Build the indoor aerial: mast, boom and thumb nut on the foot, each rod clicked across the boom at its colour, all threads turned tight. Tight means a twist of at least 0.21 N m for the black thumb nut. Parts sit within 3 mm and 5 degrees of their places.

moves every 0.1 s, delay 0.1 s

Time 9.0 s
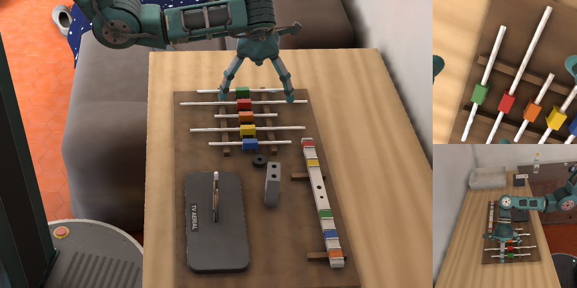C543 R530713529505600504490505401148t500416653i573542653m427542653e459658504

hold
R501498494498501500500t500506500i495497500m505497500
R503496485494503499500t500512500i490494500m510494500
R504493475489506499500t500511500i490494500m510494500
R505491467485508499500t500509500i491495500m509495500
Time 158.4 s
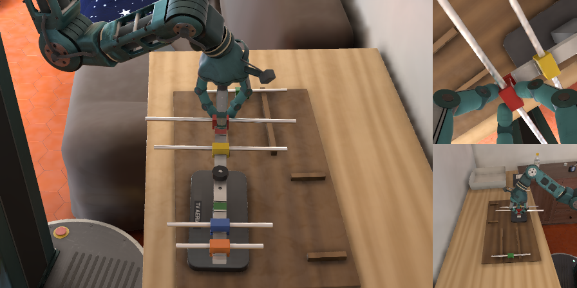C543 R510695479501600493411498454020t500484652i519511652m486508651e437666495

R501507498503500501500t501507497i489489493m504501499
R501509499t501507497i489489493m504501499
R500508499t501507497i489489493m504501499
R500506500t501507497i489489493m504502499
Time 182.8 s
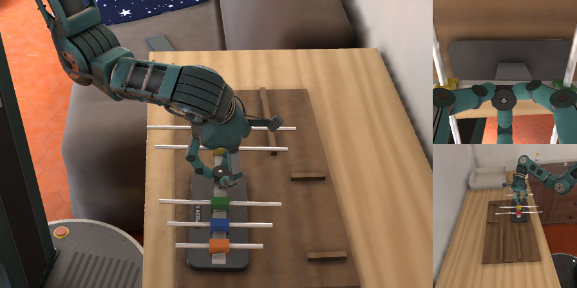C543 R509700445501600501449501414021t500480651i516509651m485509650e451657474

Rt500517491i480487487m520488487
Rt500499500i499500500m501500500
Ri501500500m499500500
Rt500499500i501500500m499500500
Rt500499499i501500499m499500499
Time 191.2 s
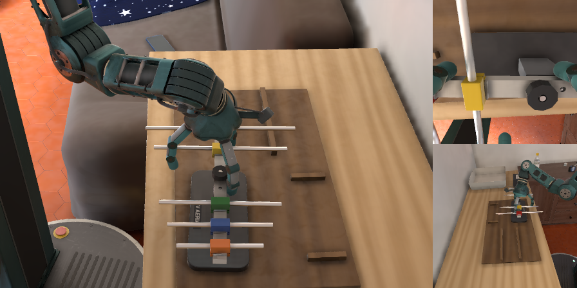C543 R505704455500600500449501414124t500430653i561535652m439535653e446661480

R499500500
hold
hold
R498500500
Rt500499500
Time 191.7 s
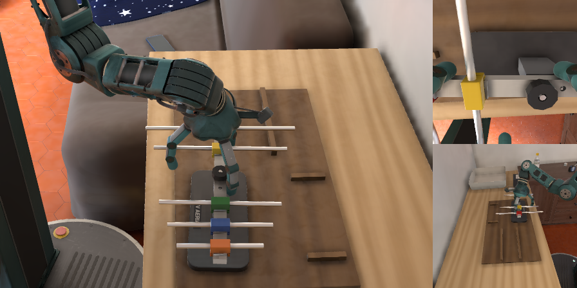C543 R505704455501600500449500414124t500430652i561535652m439535653e446661481

R498500500
Rt500500501
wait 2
R498500500
hold
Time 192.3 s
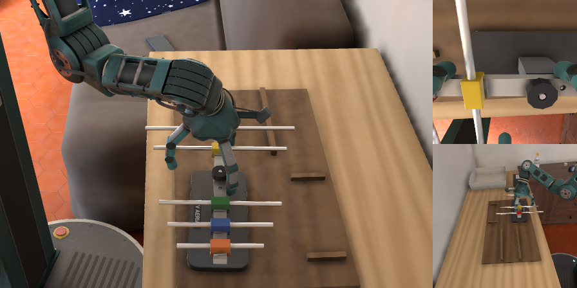C543 R504704455501600500449501414125t500429653i561535652m439535653e446661481

R498500500
Rt500501500
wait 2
R497500500
Rt500501499
Ri499499500
hold
Rt500501500
hold
R498498500500501500500i498499501
R503489498500503500500
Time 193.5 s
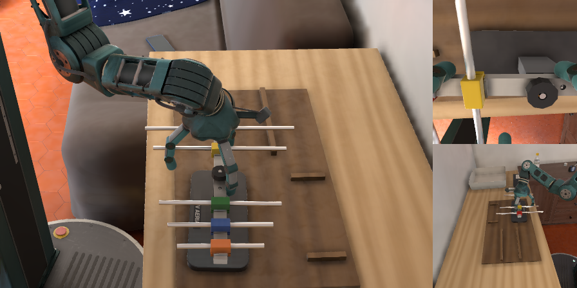C543 R504704455501600500449500414125t500429652i562536652m439535653e445661481

R508480495500506499500i496498501m502499500
R511474486500510499500i492495500m507496500
R510476479500513500500i491495500m510494500
R507487480500513501500i491495499m510494500
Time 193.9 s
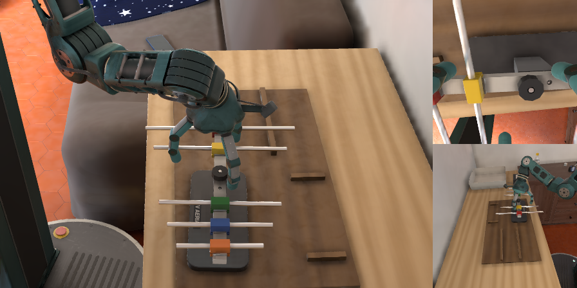C543 R507697452501600500443501418120t500430652i558533653m441534653e448660478

R504498485500510502500i491495500m510494500
R501501492500505501500i490494500m510494500
Ri490494500m510494500
Ri490494500m510494500
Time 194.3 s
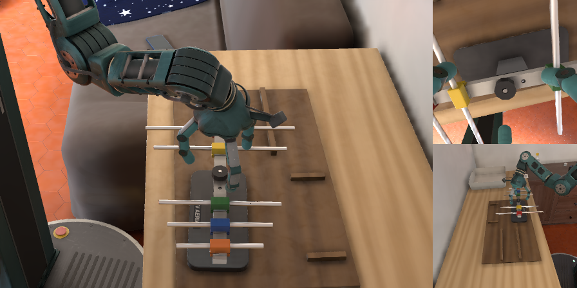C543 R509694446500600500432500427101t500430652i547527653m454527652e450658475

Ri490494500m510494500
Ri490494500m510494500
R501504500500496500500i489494500m510494500
R501508501500491500500t500518500i490494497m510494497
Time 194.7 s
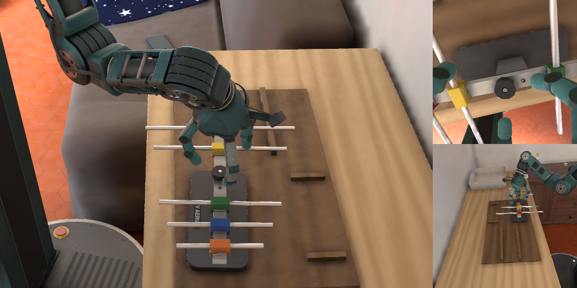C543 R509694446500600500432500427083t500430652i535520653m465520653e450658475

R500510501500487500500t500536498i475486489m525486489
R500511501500485500500t500510500i498499500m502499500
R500509500500489500500t500503500m496502503
R500507500500495500500t500499501
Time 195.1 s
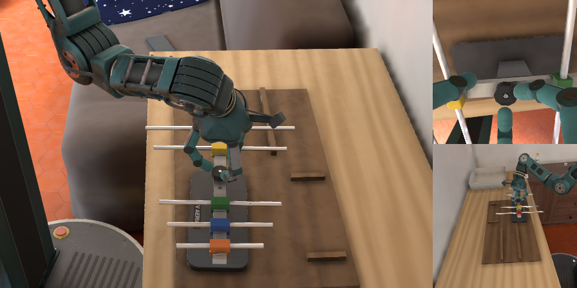C543 R509698446500600500445500417038t500456652i516509647m484509647e451657474

R500505500t500511500m496502502
Rt500512500
Rt500512500
R500500500t500512500
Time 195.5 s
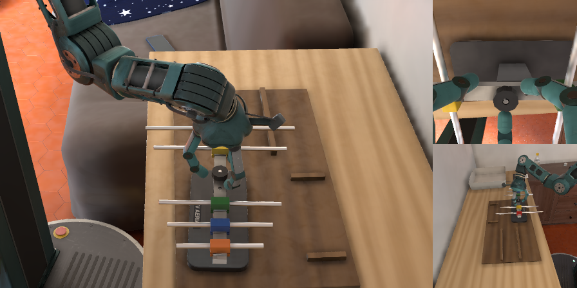C543 R509700446500600500448500414051t500459653i526515652m474515652e452657474

Rt500512500
Rt500512500
Rt500512500
Rt500508497i488493496m512493496
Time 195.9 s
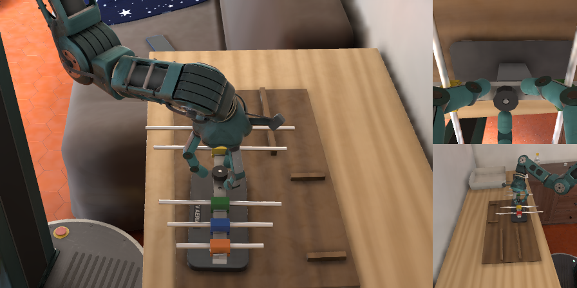C543 R509700446500600500448500414041t500473653i526515652m474515652e452657474

Rt500519490i473484487m527484487
Rt500528483i462478475m538478475
Rt500522487i471483481m530483480
Rt500516492i479488488m522487487
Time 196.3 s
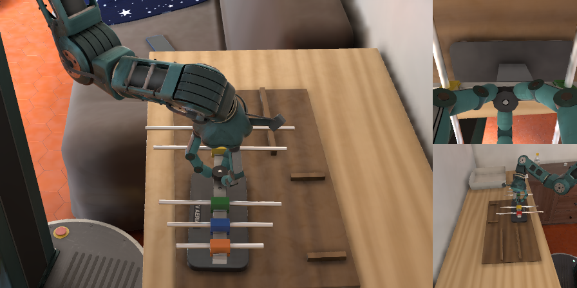C543 R509700446500600500448500414023t500482650i518510649m482510650e452657474

R500499501499512500500
R500499500499531500500m522487487
R500499500500545500500
R500500501500550500500
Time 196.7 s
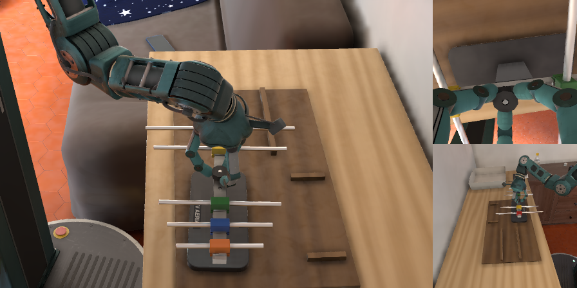C543 R509700446500600499433499426023t500482650i517510650m482510650e449658476

R500500501500550500500m522486487
R499500501499550500500t500519490i476486485m526484484
R500500501499550500500t500522487i473484481m528483480
R500500501499550500500t500525485i470482478m531481476
